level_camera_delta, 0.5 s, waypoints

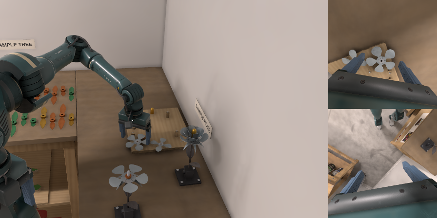R -265 558 432, 0 100 0, 47 0 88, 110. L -56 851 1067, 6 100 6, -92 3 38, 96. Base. Camera 1800, 4 55 83, 100 -6 0

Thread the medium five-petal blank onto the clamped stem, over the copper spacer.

R500500500 L501523501500500500467 B500500500
